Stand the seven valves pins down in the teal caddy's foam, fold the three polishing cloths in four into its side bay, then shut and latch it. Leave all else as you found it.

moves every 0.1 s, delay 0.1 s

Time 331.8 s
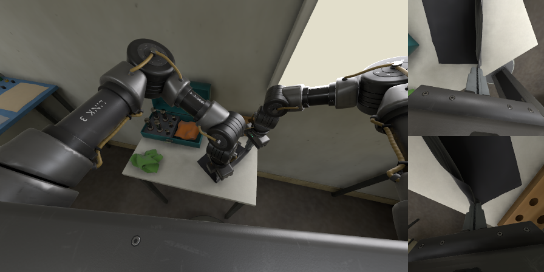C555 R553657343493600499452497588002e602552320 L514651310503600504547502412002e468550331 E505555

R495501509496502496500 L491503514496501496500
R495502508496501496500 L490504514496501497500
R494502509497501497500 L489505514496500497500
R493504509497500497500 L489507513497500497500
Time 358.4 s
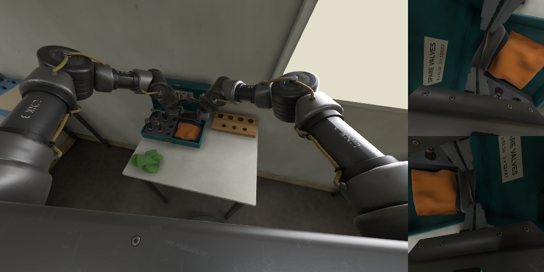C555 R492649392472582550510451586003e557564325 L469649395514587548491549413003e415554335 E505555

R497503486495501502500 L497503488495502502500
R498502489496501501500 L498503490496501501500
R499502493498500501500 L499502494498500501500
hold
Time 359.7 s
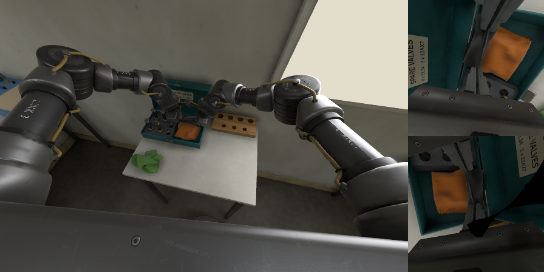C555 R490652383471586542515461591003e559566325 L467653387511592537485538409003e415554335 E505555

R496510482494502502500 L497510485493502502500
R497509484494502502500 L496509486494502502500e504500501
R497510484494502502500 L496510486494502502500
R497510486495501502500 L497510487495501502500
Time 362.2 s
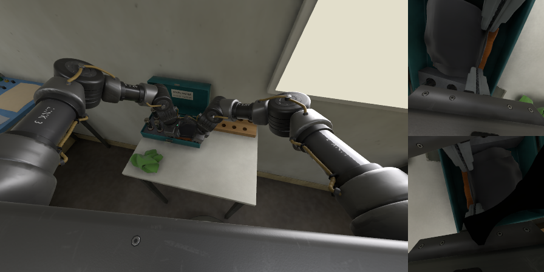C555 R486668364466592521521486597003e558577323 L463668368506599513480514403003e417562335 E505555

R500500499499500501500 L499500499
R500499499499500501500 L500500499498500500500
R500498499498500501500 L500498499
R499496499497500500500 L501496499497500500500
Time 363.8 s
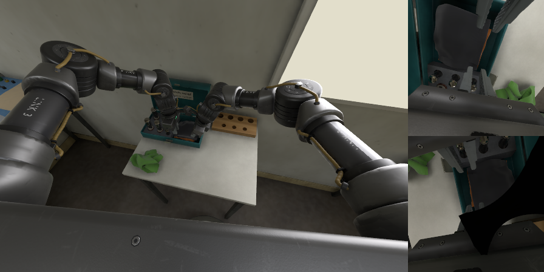C555 R485655362464592514521494597016e560569325 L463655367504600505479505402017e418552335 E505555

R500484500 L500484501
R500485500501500500506 L500486500501500500500
R500487498501499500500 L499486498501499500500
R500488495500497499507 L497487494501498500503
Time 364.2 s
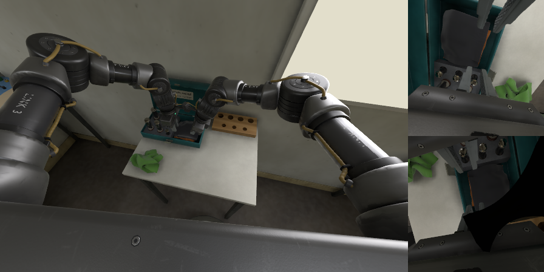C555 R485649362465592516521492597017e562565326 L463649367505600507479508402020e416548335 E505555

R499488491500496499500 L494487489500497499500
R498487487499496499500 L491487485499496499500
R498487483499496499500 L489488481499496499500
R497487481499496499504 L488488479499496499504
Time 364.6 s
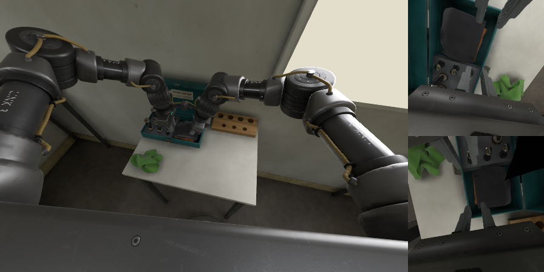C555 R485644358465593514517492598023e563561326 L460644363505600507484508402023e411545333 E505555

R498489480499496498500 L487489477499496499500
R498490481499496498500e500489501 L487489478499496499500e480489492
R497490482499496499500e500489501 L487491478499496500500
R497492483499497499503 L488492480499497500503
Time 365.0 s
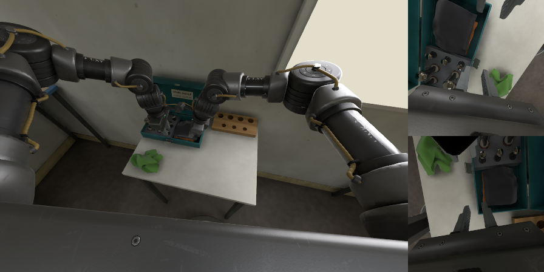C555 R484640351467594511511492599027e564558327 L455640354506600507489507401027e402541330 E505555

R499493486500498499500 L491493484499497500500
R499495489500498499500 L494494488
R499497494 L496497493
hold
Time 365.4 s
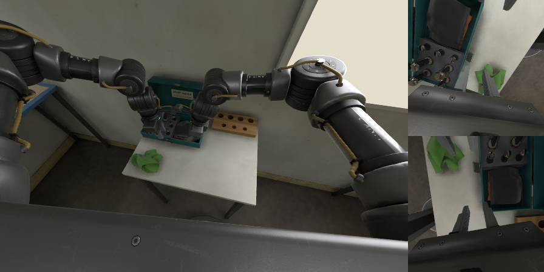C555 R483637346467594510508492599030e564555327 L452637348506600506493507400030e397539328 E505555

L500500500
hold
hold
R501499500
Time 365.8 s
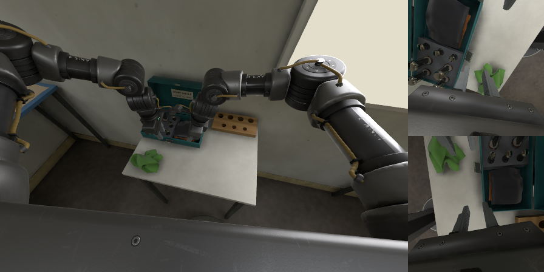C555 R483637346467594509508493599030e563555327 L452637348506600506493506400030e397539328 E505555

L501500500 B500500502
R502500500 L502500501 B500500504
R503500500 L503500501 B500500506
R504500500500501500500 L503500501 B500500507
R505500501 L505500501500501500500 B500500509
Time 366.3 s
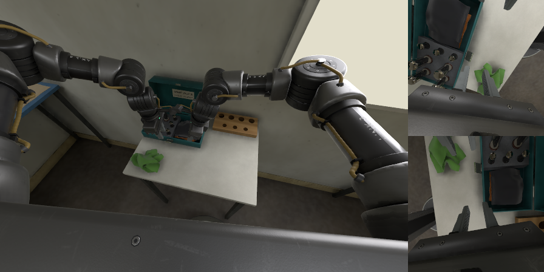C555 R484637346467594509508493599030e564555327 L452637348506600506493506400030e397539328 E505555

R506500501500502500500 L507500502500502500500 B500500511
R507500500 L508500502500502500500 B500500513
R509500500500502500500 L509500503500502500500 B500500514
R511500501500502500500 L511499504500503500500 B500500516
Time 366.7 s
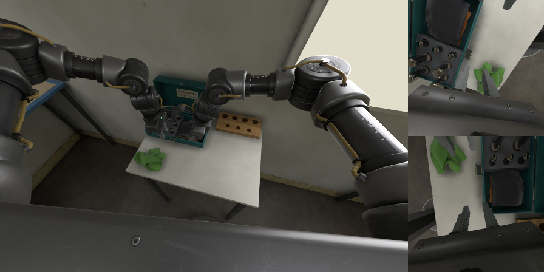C555 R486637346468594510510493599030e566555327 L455637349506600506491506401030e399539329 E505555

R513500501500503500500 L514499504500503500500 B500500517
R515500501500503500500 L515500504500503500500 B500500518
R516500500500504500500 L517500504500503499500 B500500519
R518500501500504500500 L518500505500504499500 B500500521
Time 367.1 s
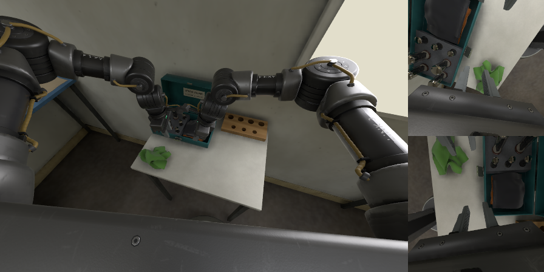C555 R491637346468594511513493599030e571555327 L460637350506600505487506401030e404539331 E505555

R518500500500504500500 L519500505500504500500 B500500522
R519500500500504500500 L519500505500504500500 B500500523
R520499500500505500500 L521500504500505500500 B500500524
R521499500500505500500 L522500505500505500500 B500500524
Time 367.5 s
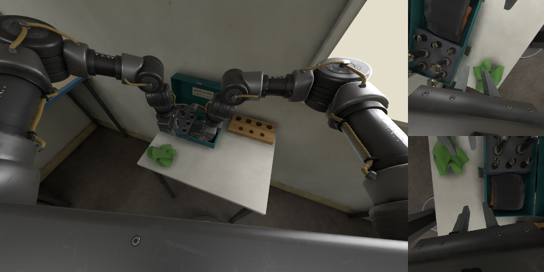C555 R498637347469594513519493598030e578556326 L467637352507600505482506402030e411540333 E505555

R522500499500505500500e519496497 L524499504501505500500 B500500524
R523500498500505500500 L525499505501505500500e524496504 B500500525
R523500498500505500500 L525499504500505500500 B500500525
R523499498500505500500 L525499504500505500500 B500500525
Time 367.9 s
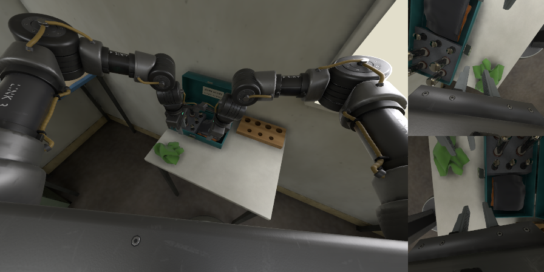C555 R506636346469594515525492596030e585553325 L476636354507600505475507403030e419539335 E505555

R524501497499505500500 L525501502500505500500 B500500524
R524500497499506500500 L525500502500506500500 B500500524
R523500497500506500500 L525500502500506500500 B500500524
R522500496500505500500 L525500502500505500500 B500500524
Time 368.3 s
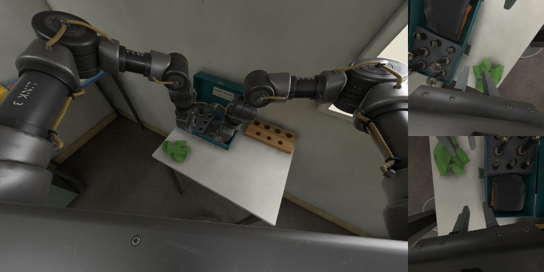C555 R516636346471594517532493594030e594554323 L486637356507600504468506405030e429539336 E505555

R522500496500505500500 L524500501500505500500 B500500523
R522500496500505500500 L524499501500505500500 B500500522
R522500495500505500500 L524500500500505500500 B500500521
R521500495500504500500 L523500500500505499500 B500500520
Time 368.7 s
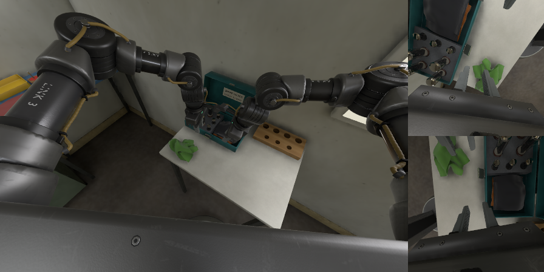C555 R524636344472594519539493592030e602554320 L495637356507600503461506408030e438540337 E505555

R520500495500504500500 L522500499500505499500 B500500519
R519500495500505500500 L521500499501504500500 B500500518
R517500495500504500500 L520500499501504500500 B500500517
R516500495500504500500 L519500499500504500500 B500500515
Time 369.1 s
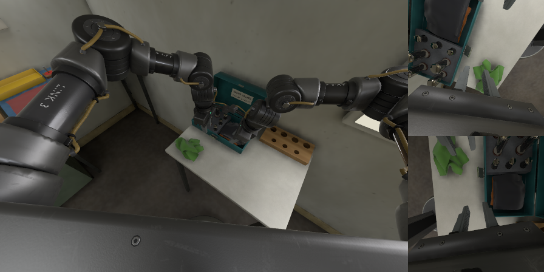C555 R532636342473594521545493589030e609555316 L504637356508600503456506411030e446541336 E505555

R515500495500504500500 L517500499500504500500e519498497 B500500513
R514500495500504500500 L516500498500503500500 B500500512
R513500496500503500500 L514499498500503500500 B500500510
R511500496500502500500 L512500498 B500500508
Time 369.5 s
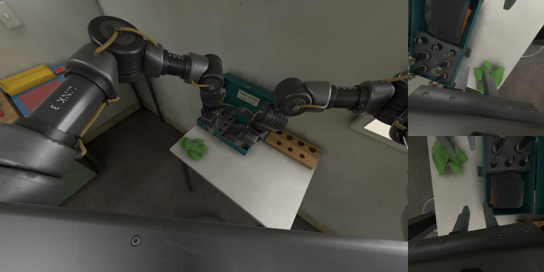C555 R538637340474594523549493587030e614555313 L511637356508600503451506413030e453541335 E505555

R510499497500502500500 L510500499500502500500 B500500506
R508499497500502500500 L509500499500502500500 B500500505
R506500498 L507500499
R504500498500501500500 L505499499500501500500
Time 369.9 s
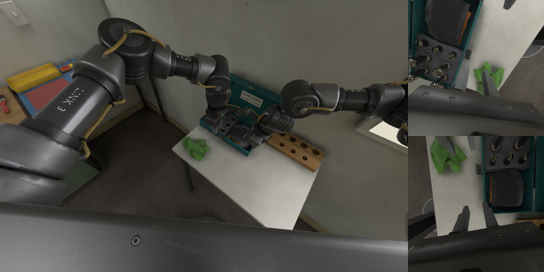C555 R542637339475594523552493585030e618555311 L515637355508600502448506415030e457542334 E505555

R503500498 L504500499
R502500498 L503500500500501500500
R502500499500501500500 L502500500
hold
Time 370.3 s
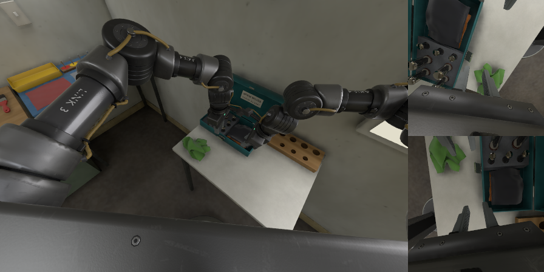C555 R544637339475594524553493585030e619555310 L517637355508600502448506415030e459542334 E505555

hold
hold
R493501499499499500500 L493500502499499500500
R486502499499497500500 L486501505499498500500
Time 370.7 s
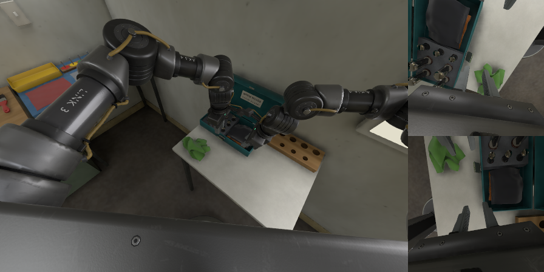C555 R544637338475594524553493584030e619555310 L517637355508600502447506415030e459542334 E505555

R479504498498496499500 L479502507498497499500
R476504498497495499500 L475502508497497499500
R473505497497494499500 L473502509497496499500
R473505497497494499500 L472502510497496500500
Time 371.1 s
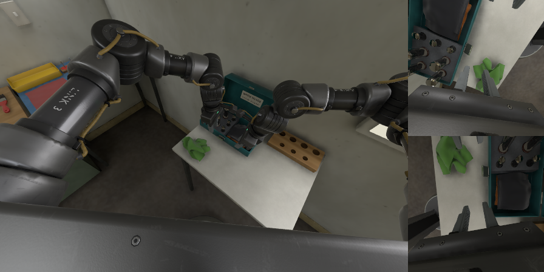C555 R536639338474595519548495587030e613556314 L509638358509600499451504413030e453542335 E505555

R472506497497494499500 L472503510497496500500
R472505497497494500500 L472503509497496499500
R472506497497494500500 L473503508497496499500
R474506498498495499500e475501510 L475504508498496499500
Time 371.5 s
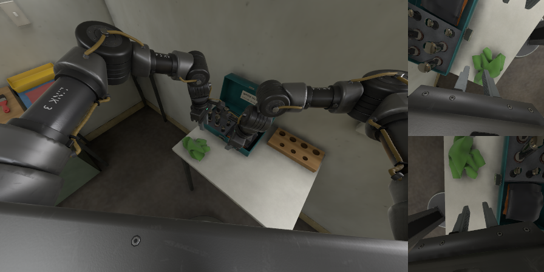C555 R525641337474596513541499591030e602558319 L498639362510599496456501410030e444543337 E505555

R476507499499496499500 L478505507498496500500
R477507499499496498500 L479507506499496499500
R477509499499496498500 L480509505499496499500
R477510499499496498500 L479511505500497499500
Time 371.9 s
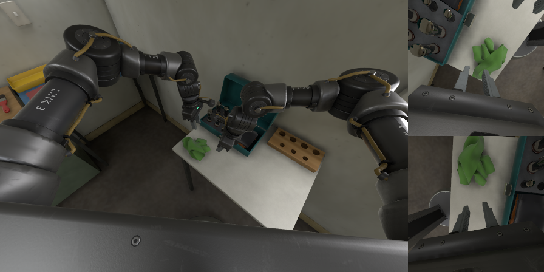C555 R516644336475596510535500594030e592559323 L489642364512599494460499408030e436545337 E505555

R476511499500496498500 L479513505500497499500e483507500
R477511499500496498500 L480515505500497498500e483507500
R478512499500496498500 L482515504499496498500
R480511500499496499500 L483515504499496499500
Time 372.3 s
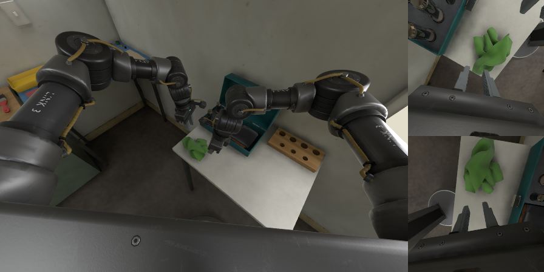C555 R507649336477597508530499595030e581562325 L482647366514599494464499407030e430549337 E505555

R481511499499497499500 L484514504499497499500
R483509500500497499500 L486513504500498499500
R487507500 L489510503500498499500
R490505500500498499500 L491508501
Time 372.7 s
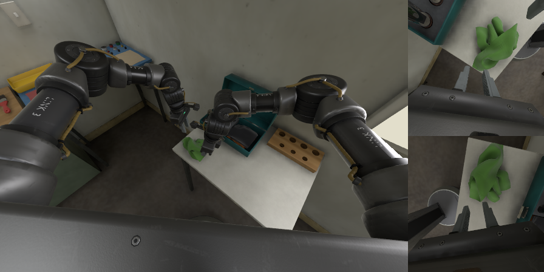C555 R499653335479598506526500597030e572565325 L476653368516599494468499405030e425553336 E505555

R494503499
L499501500
hold
hold
R500501500502496500500 L501501499499500501500
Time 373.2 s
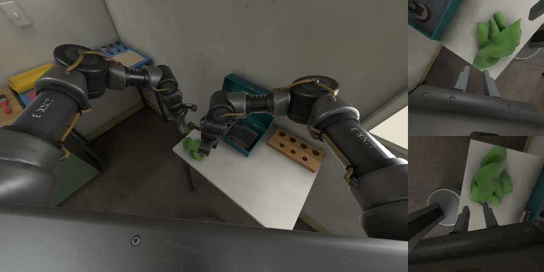C555 R497654335479598505525500597030e569566326 L474655368516599494469499405030e423554336 E505555

R499502500503492499500 L500502499498500502500
R499502500505489499500 L500503498497500503500
R499502500506487499500 L500502499497501503500
R498503500507485498500 L501503498497501504500
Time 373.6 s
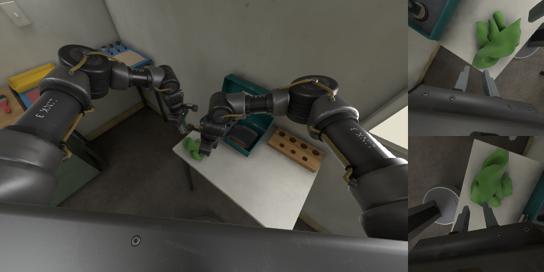C555 R497655335480598507516496599030e568566326 L474655368514599491469496405030e426555336 E505555

R498503500507484498500 L500504498496501504500
R497503499508483498500e496493502 L500504497496501505500
R498503499508482498500 L500504497495501505500
R498504500508481498500 L500504497495501505500
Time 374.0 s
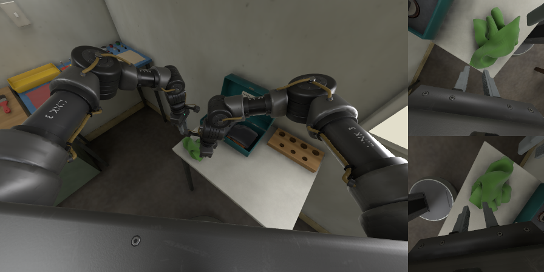C555 R496656335480597512495486599030e567565326 L474656367508599486468489406030e432555337 E505555

R498503500508481498497 L500504498495501505497
R497504499508482498500 L501505497496501505500
R497504499508482498500 L501505497496501504500
R497505500508483498500 L500506497496501504500
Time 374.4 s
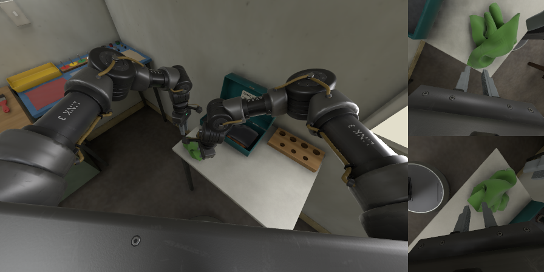C555 R495656335479596518470476592027e565563326 L474657366502598480468481407027e441557337 E505555

R497505500507484498500 L500506498496501504500
R498506500506486498500 L501506498497501504500
R498506500505488499500 L501505498497501503500
R498506500505490499500 L500506498498501502500
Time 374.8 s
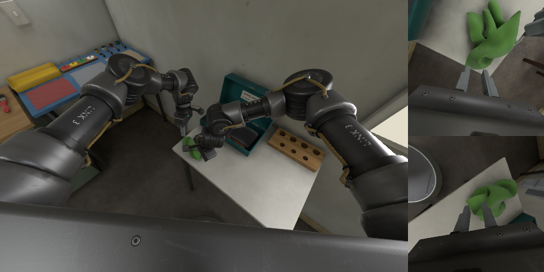C555 R494659335477595522449469581027e564563326 L474660365496597474468475409027e449560336 E505555

R499506501504492499500 L500507498499501502500
R498508501503493499500 L500508499
R498510501502495499500 L500510499500500501500
R498512501501496499500 L499512499500500501500
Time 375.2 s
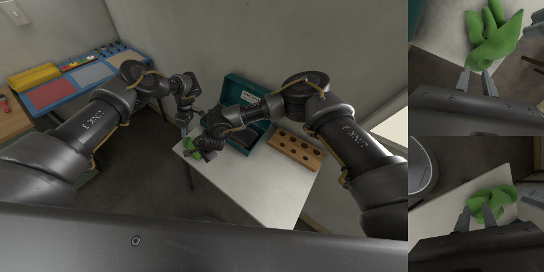C555 R494661336475594524440466572027e564565326 L474662364493596473467472410027e454563335 E505555

R498514501501496499500e496506499 L500514498
R499514502 L500513498e507516496
R499514501501497500500 L499513498500500501500
R499512501500498500500 L499511498
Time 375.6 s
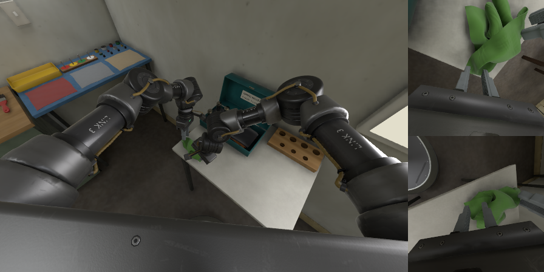C555 R493667336475594524436465568027e562568325 L474667364493596472467472410027e456568333 E505555

R499510500500498500500 L500509499
R500506501 L500506500
R500504500500500500497 L500505500
R500502500500500500496
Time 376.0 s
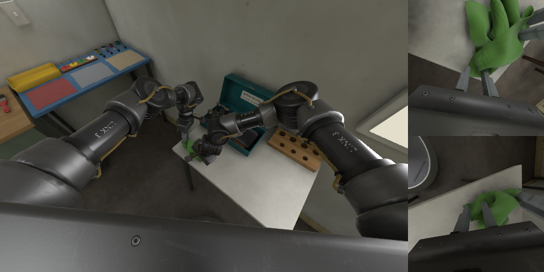C555 R492671336475594524434465566027e562571325 L474671363492596472468471410027e458573332 E505555

R500503500500500500509 L500503500
L499503500500500500500
hold
hold
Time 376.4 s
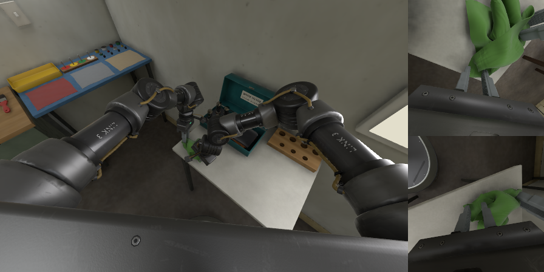C555 R492671337475594524434465566026e562571325 L474671364492596473468472410026e459573332 E505555

hold
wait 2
R501503499499500499500 L500503501500500500500
R502503497498500498500 L501503502501500499500
R503503496497500497500 L502503502502500499500
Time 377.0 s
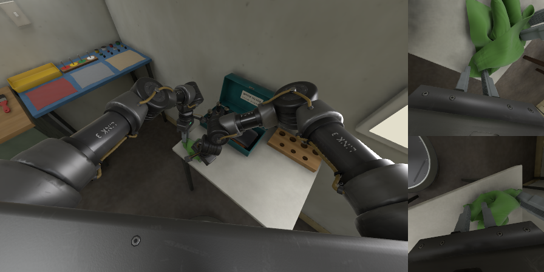C555 R492671337475594524434466566026e562571325 L474671364492596473468472410026e458573332 E505555

R503504495497500497500 L503504503503500499500
R503504494496500497500 L504504503503500499500
R504504493496500497500 L504504504503500498500
R504504493496500496500 L504504504503500498500
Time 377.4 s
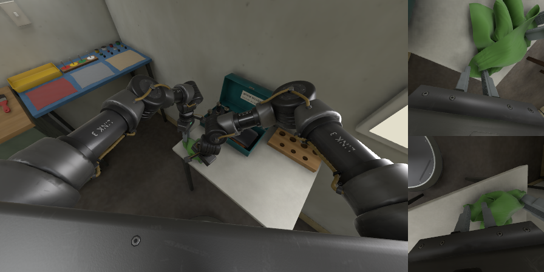C555 R494671335479596520432471568026e560570325 L475672365493597477467476408026e456572333 E505555

R504504494496500496500 L504504504504500498500
R503503494496500496500 L504504504
R503503495496500497500 L504503504503500499500
R503503495497500498500 L504503503502500499500
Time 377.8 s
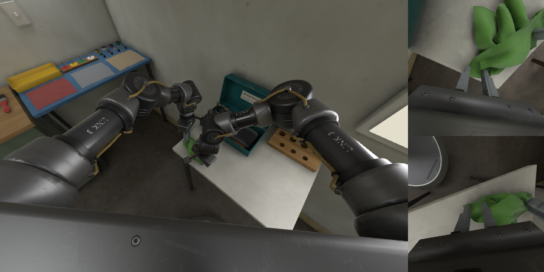C555 R495672332484597516431477569026e558570325 L477672367495598482467481407026e453571334 E505555

R503503497498500498500 L503503502502500499500
R502503498
hold
hold
